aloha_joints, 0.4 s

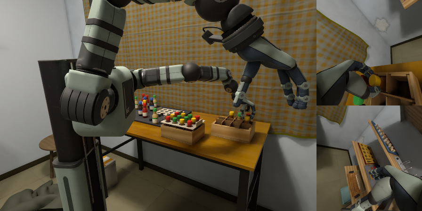R joints 166 -15 -45 110 -47 -25 0, 470 -307 379, 0 0 -100, 100 0 0, 81, tips 13 -10 103, 18 89 104, 3 90 105, -11 90 102. L joints 98 -8 -70 53 -48 5 56, 688 350 121, 1 -2 -100, -97 -25 -1, 34, tips 13 -16 105, 20 -63 106, 5 -63 105, -9 -34 54. Torso joints 676. Base. Camera 310 -656 472, -11 96 -27, 99 10 -4
[1.703, -0.139, -1.227, 0.930, -0.843, 0.084, 0.973, 0.42, 0.013, -0.016, 0.105, 0.020, -0.063, 0.106, 0.005, -0.063, 0.105, -0.009, -0.034, 0.054, 2.902, -0.259, -0.791, 1.928, -0.823, -0.435, 0.001, 1.00, 0.013, -0.010, 0.103, 0.018, 0.089, 0.104, 0.003, 0.090, 0.105, -0.011, 0.090, 0.102, 0.676, 0.000, 0.000, 0.000]

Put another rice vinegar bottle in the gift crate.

[1.808, -0.204, -1.272, 1.143, -0.946, 0.126, 0.866, 0.43, 0.013, -0.015, 0.105, 0.020, -0.063, 0.106, 0.005, -0.062, 0.105, -0.009, -0.034, 0.054, 2.903, -0.259, -0.791, 1.929, -0.823, -0.436, 0.000, 1.00, 0.013, -0.010, 0.103, 0.018, 0.089, 0.104, 0.003, 0.090, 0.105, -0.011, 0.090, 0.102, 0.676, 0.000, 0.000, 0.000]
